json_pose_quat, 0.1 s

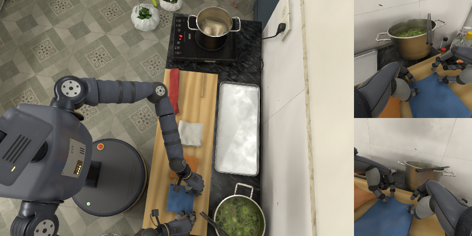R 561 -146 793, 33 52 -79, 93 -5 36, 7, tips 15 31 124, 15 63 125, 6 44 74, -10 40 66, -22 39 59. L 565 -65 786, -9 -45 -89, -99 11 5, 7, tips 15 -31 124, 15 -63 126, 6 -44 74, -10 -40 66, -21 -39 60. Base. Camera 484 -89 2007, -2 31 -95, 99 11 1
{"right": {"position": [0.561, -0.146, 0.793], "rotation": [0.064, -0.649, -0.688, -0.319], "gripper": 0.007, "thumb": [0.015, 0.031, 0.124], "index": [0.015, 0.063, 0.125], "middle": [0.006, 0.044, 0.074], "ring": [-0.010, 0.040, 0.066], "little": [-0.022, 0.039, 0.059]}, "left": {"position": [0.565, -0.065, 0.786], "rotation": [0.190, 0.654, -0.720, 0.137], "gripper": 0.007, "thumb": [0.015, -0.031, 0.124], "index": [0.015, -0.063, 0.126], "middle": [0.006, -0.044, 0.074], "ring": [-0.010, -0.040, 0.066], "little": [-0.021, -0.039, 0.060]}, "base": [0.000, 0.000, 0.000]}

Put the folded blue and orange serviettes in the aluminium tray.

{"right": {"position": [0.568, -0.146, 0.793], "rotation": [0.050, -0.641, -0.688, -0.335], "little": [-0.021, 0.039, 0.059]}, "left": {"position": [0.574, -0.065, 0.786], "rotation": [0.175, 0.650, -0.723, 0.153], "index": [0.015, -0.063, 0.125], "little": [-0.021, -0.039, 0.059]}}
